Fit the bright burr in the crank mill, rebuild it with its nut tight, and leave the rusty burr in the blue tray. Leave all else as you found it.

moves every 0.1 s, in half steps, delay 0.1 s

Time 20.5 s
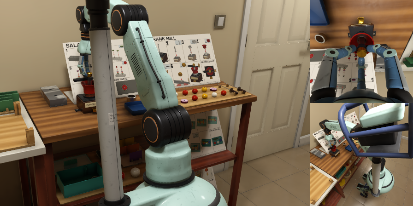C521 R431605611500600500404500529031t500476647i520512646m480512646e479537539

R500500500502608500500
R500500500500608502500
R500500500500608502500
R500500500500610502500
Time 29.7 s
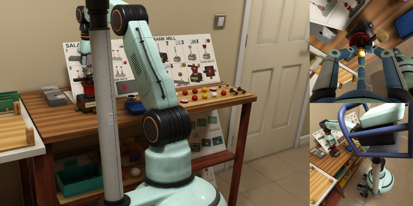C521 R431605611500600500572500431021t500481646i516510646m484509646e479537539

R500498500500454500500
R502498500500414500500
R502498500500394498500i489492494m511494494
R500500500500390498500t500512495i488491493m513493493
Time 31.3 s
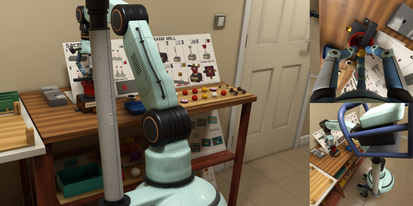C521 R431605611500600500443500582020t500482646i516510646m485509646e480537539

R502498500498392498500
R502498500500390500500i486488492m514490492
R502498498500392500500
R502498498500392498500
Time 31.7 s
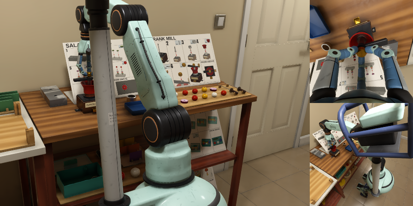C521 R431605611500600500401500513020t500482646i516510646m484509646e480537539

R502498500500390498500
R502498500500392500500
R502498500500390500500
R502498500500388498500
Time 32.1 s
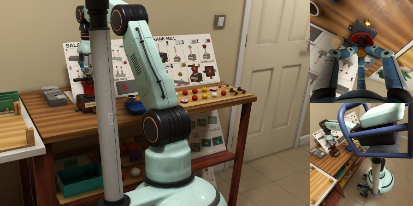C521 R431605611500600500417500444020t500482646i515510646m484509646e480537539

R502498500500390498500
R502498500500392498500m516492491
R502498500500390500500
R502498500500396500500t500509496i490491494m512494494
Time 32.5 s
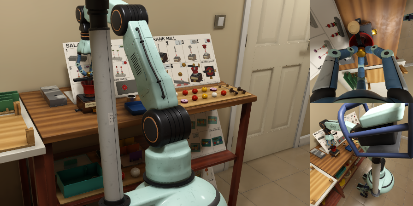C521 R431605611500600500486500401020t500482646i515509646m484508646e479537539

R502498500500436500500t500503499i496497498m504498498
R502498500500488500500t500499500i501501500m499500500
R502500500500542500500t500497500i503502500m497502500
R500500500500586500500t500497500i503502500m497502500
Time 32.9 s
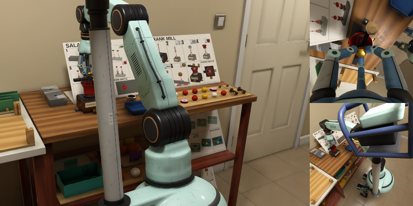C521 R431605611500600500528500404023t500479647i516510646m483509646e480537539

R500500500500606500500
R500500500500610500500
R500500500500606500500i501501500m499501500
R500500500500606500500t500499500i501500500
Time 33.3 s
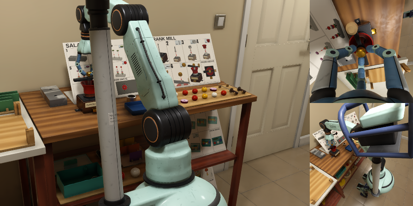C521 R431605611500600500451500413029t500477647i519512646m480511646e480537539

R500500500500608500500i502500500
R500500500500610500500
R500500500502608500500
R500500500502608500500
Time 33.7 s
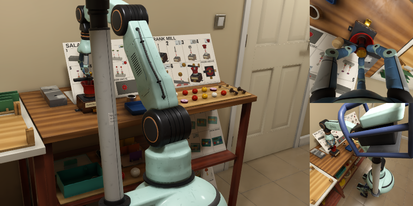C521 R431605611500600500406500467031t500476647i520512646m480511646e479537539

R500500500500608502500
R500500500500608502500
R500500500500608500500
R500500500500608500500
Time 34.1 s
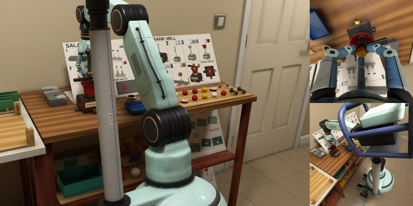C521 R431605611500600500417500555031t500476647i521512646m480512646e479537539

R500500500500608502500
R500500500502602502500t500505500i496498500m504498500
R500500500500564500500
R500500500500522500500t500506500i496498500m504498500
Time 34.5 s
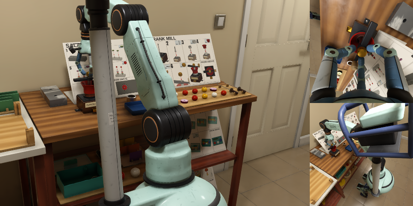C521 R431605611500600500472500596030t500477647i520511646m480511646e480537539

Rt500505500i500501500m504498500
Rt500501499i498499499m501499499
Rt500506497i492495496m507496496
Rt500509495i486492493m511493493
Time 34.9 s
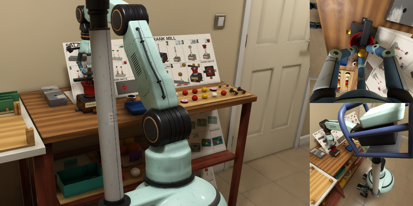C521 R431605611500600500481500598023t500482647i519511647m483510647e480537539

Ri488493494m511494495
hold
R500498500500492500500
R500498500500454500500
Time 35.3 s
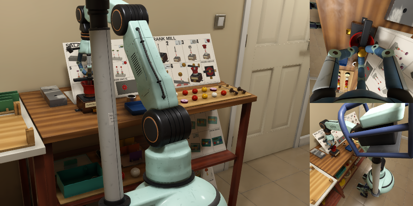C521 R431605611500600500479500598021t500483646i517510646m484509646e480537539

R500498500500414500500
R500498500500396498500t500509496i488493494m511494494
R500496500500394498500t500510495i487491493m513494493
R500496500498390500500t500511495i485490492m515493492
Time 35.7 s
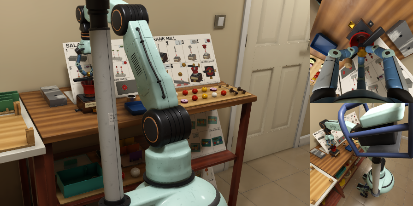C521 R431605611500600500420500560021t500483646i517510646m484508646e479537539

R500496500498390500500t500512495m516493492
R500496498500390500500t500512494
R500496498500392500500
R500494498500390498500
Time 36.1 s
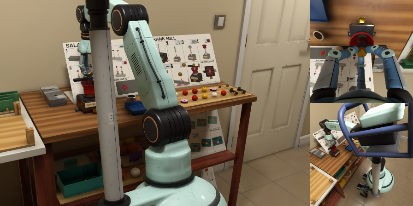C521 R431605611500600500400500491020t500483646i516510646m484508646e480537539

R500494498500392498500
R502494498500390500500
R502494498500392500500
R502494498500392498500
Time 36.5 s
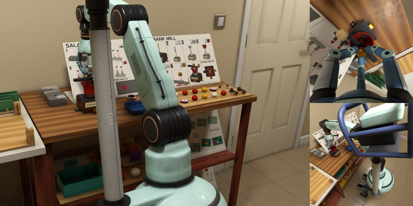C521 R431605611500600500448500414020t500483646i516510646m484508646e480537539

R502492498500392498500i487489492m517494491
R502496498500390500500
R502498498498398500500
R502500500500440498500
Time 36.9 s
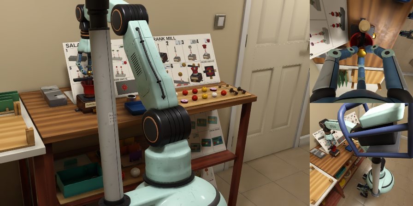C521 R431603611500600500525500403020t500482646i517509646m485509645e480537539

R502500500500478498500i485491492m515493492
hold
hold
R502486500
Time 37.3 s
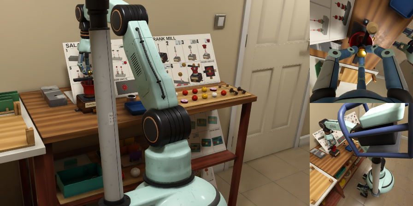C521 R431603611500600500535500406020t500482646i517509646m485509645e479537539

R502472498500502500500
R500460492500506500500t500510495i487492493m512494494
R498456480500516500500t500508497i489493495m509496496
R491470453500536500500t500510496i488492494m511495495
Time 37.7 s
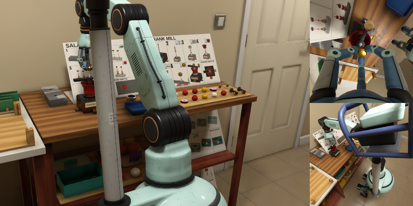C521 R431596609500600500529500404020t500482646i517509646m485509645e480535537

R485488425500556500500t500511495i486491493m513494494
R481500406500574500500t500513494i484491491m514492493
R481510404500582502500
R485534413500592502500
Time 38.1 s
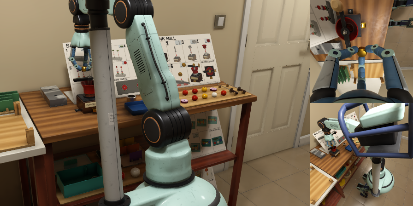C521 R428595593500600501485501401020t500483646i517509646m485509646e483529528

R488558431498598500500t500512494
R492582459498596500500
R495598483498588500500
R499604494498584502500
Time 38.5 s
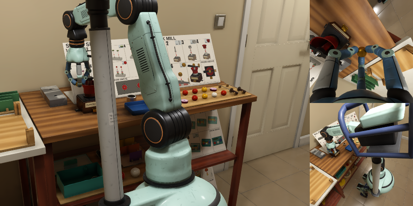C521 R426613580501600500419500442020t500483646i517510646m485509646e485526522

R502600498500574502500
R502596500500546500500
R500590500500518500500
R500572500
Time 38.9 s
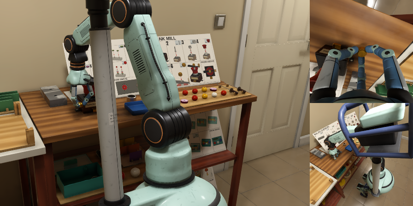C521 R426634580500600500403500475020t500483646i517510646m485509646e480530527

R502552500
R500536500
R500526498t500509496i488492494m511494495
R500514498t500503498i496497498m504498498
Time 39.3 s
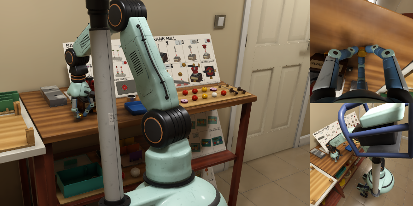C521 R426643579500600500403500475020t500483646i517510646m485509646e477532530

Rt500499500i501501500m499500500
Rt500497500i503502500m497502500
Rt500495500i504502500m496503500
Rt500491500i507504500m493505500
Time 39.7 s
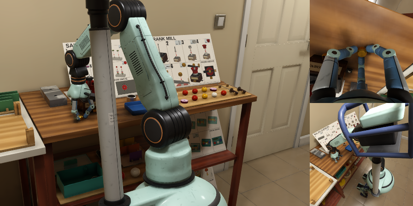C521 R426644579500600500403500475027t500479646i520511646m482511646e477532530

Ri504503500m494503500
Rt500496500
hold
R500486502
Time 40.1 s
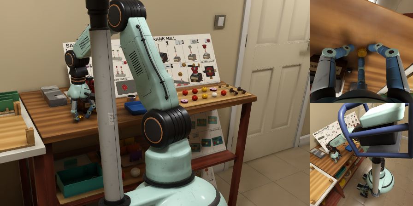C521 R426644579500600500403500474039t500472646i524514646m476514646e477532530

R500466502
R500440500
R500420498500502500500t500498500i502501500m498501500
R500406500500516500500t500496500i504502500m496502500
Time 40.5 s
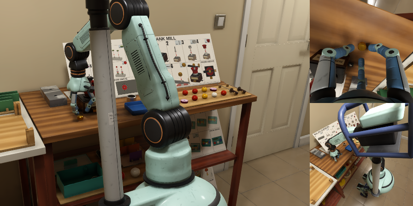C521 R426631579500600500403500475040t500472646i524514646m476514646e481529526

R500406500500536500500
R500404502500550500500
R501402506500558500500
R502408522500566500500
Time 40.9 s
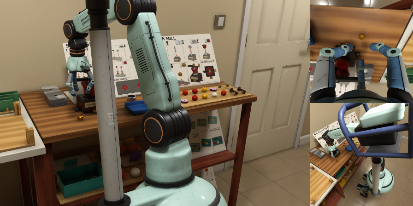C521 R426613580500600500400500503047t500468646i528516646m472516646e485526522

R504416542500572500500
R509440566498572500500
R513466585498570500500
R513488595500564498500
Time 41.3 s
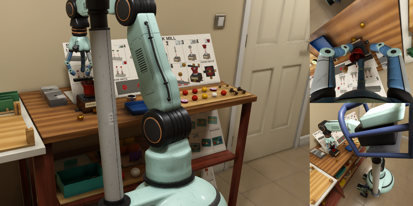C521 R428596593500600500419500559048t500468646i528516646m472516646e484528527

R514498601502560500500
R513520585502550500500
R510546559500534500500
R504554532502518500500
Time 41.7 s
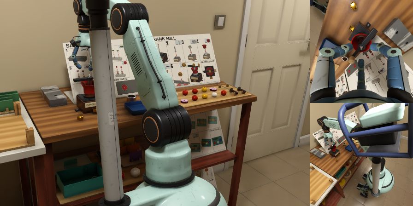C521 R430600611500600499447501585048t500468646i528516646m472516646e479537539

R500548512
R500538502t500504500i496498500m504498500
R500530500500500500500
R500520500t500504500i496498500
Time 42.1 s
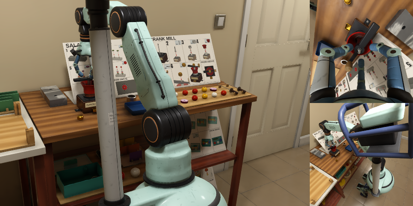C521 R430608612500600500449500586042t500471646i525515646m475514646e478539541

Rt500504500i496498500m503498500
Rt500504500i496498500m503498500
Rt500499500i496498500m503498500
Ri496498500m503498500
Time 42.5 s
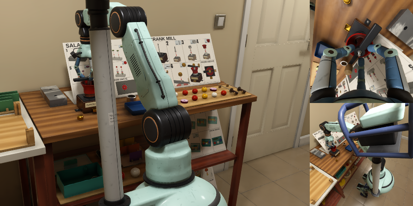C521 R430609612500600500449500586035t500474647i521513646m478513646e478539541

Ri496497500m503498500
Ri496497500m503498500
Ri496497500m504498500
Ri496497500
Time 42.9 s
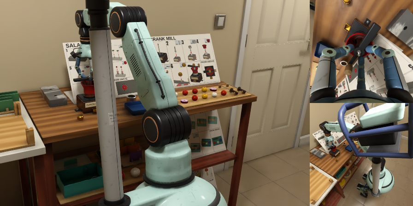C521 R430609612500600500449500586030t500472646i517510647m482510646e478539541

Ri496497500m504498500
Ri500499500m504498500
hold
Rm504498500
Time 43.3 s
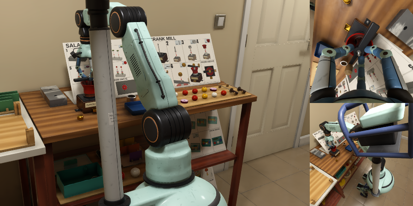C521 R430609612500600500449500586026t500472646i515509647m485508646e478539541

Rt500501500i497498499m501499500
Rt500505499i493496497m505497497
R500492500t500508498i489494495m509495495
R500480500t500508497i491494495
R500464500
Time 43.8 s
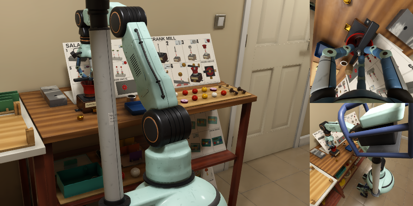C521 R430609612500600500449500586022t500473646i513508646m487508646e478539541

R500454500i493495496
R493450495500496500500m508494495
R481452487500490500500t500508497i491494495m509493494
R458466476500480500500t500510496i490493494m511493493
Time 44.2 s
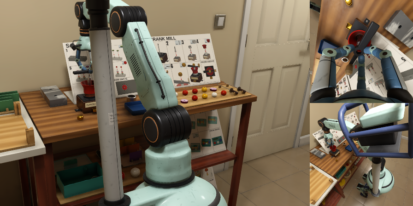C521 R429598612500600500447500585021t500473646i512508646m487507646e478538540

R433486462500468500500i489493494
R418502455500458500500
R415510452500452500500m510492494
R424532456500448500500
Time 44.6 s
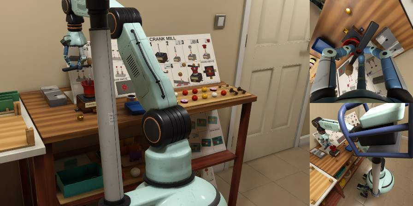C521 R414596603500600500427500568021t500473646i512507646m488507645e470541538

R438556463498444500500
R463578479498446500500
R486592491500452500500
R500596498500468500500
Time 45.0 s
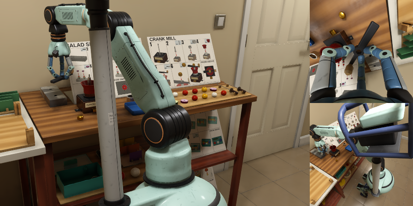C521 R403608596501600500407501537021t500473646i512507646m488507645e466543537

R500598500500486502500
R500598500
R502588500500500500500
R502572500
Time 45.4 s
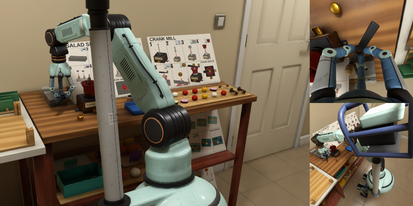C521 R403632596500600500403500523021t500473646i512507646m488507645e464547540

R500554500t500511496i490492494
R500534500
R502526500t500510496i491493494m509492494
R500518500t500505499i495497498m505496498
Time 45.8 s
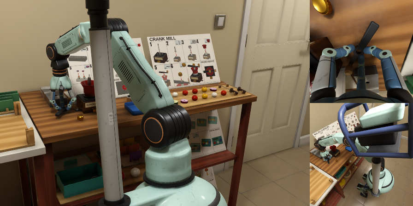C521 R403642596500600500403500523021t500473646i512507646m488507645e462549541

Rt500499500i500501500m500501500
Rt500498500i502501500m498501500
Rt500496500i504502500m496502500
Rt500491500i514508500m486508500
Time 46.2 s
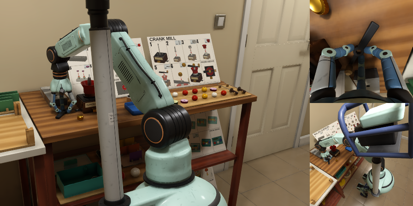C521 R403644596500600500403500523024t500471646i513508646m486508646e462550541

Ri514508500
Rt500495500
R500492500t500502500i506503501m496503501
R500472500t500505500i502501501
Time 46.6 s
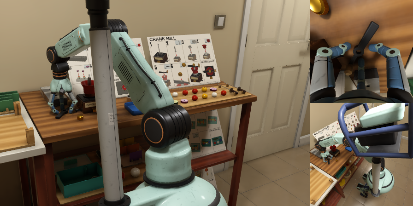C521 R403644596500600500403500523050t500463646i527516646m473515646e462550541

R500448500t500493500i510506500m490506500
R500424500500504500500t500480500i520511500m480511500
R500406500500506500500i518510500
R500398500500506500500m488507500
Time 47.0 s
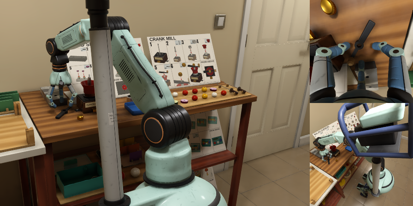C521 R403631596500600500403500525078t500452647i540523647m460523647e465545539

R504396501500508500500t500496500
R514400507500512500500
R527410515498512498500
R548426525498512498500
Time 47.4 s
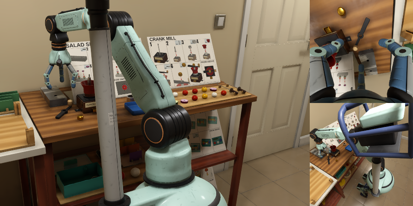C521 R405608597500600500405500532093t500445647i547527647m453527647e468542537

R568448535500512500500
R586472542500510500500
R588498544500510498500
R579526539500508498500
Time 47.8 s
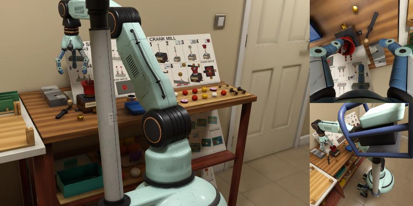C521 R421599605500600500408500539094t500445647i547527647m452528647e476538538

R559554529500506500500
R532576516
R509582504
R500568500
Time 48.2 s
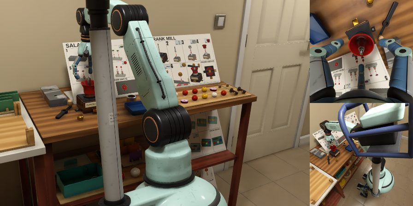C521 R432612611500600499410500543094t500445647i547527647m452528647e479538540

R500548498t500505500i496498500m504498500
R500536498
R500524500t500505500i496498500m504498500
R500512500t500505500i496497500m504498500
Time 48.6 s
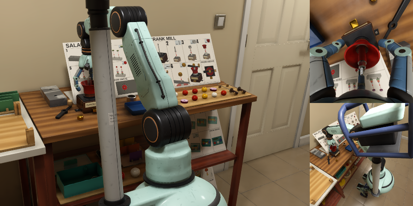C521 R431622611500600500410500543086t500449647i545526647m455526647e478539541

Ri496497500m504497500
Rt500505500i496497500m504497500
Rt500505500i496498500m504497500
Rt500505500i495498500m504498500
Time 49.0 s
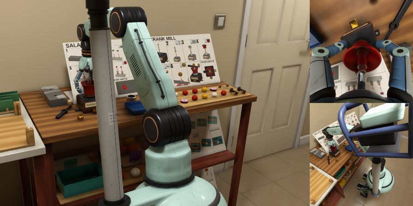C521 R431623611500600500410500543076t500455647i540523647m460523647e478539541

Rt500505500i495498500m505498500
Rt500505500i496498500m505498500
Rt500505500i496497500m505497500
Rt500505500i496497500m505497500
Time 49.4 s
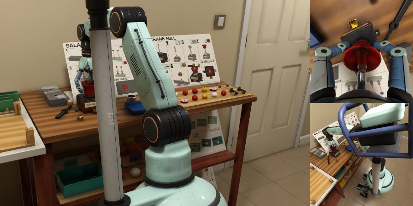C521 R431623611500600500410500543064t500461647i535521647m465521647e478539541

Rt500505500i495497500m505497500
Rt500505500i495497500m505497500
Rt500505500i495497500m505497500
Rt500501500i499500500m501499500
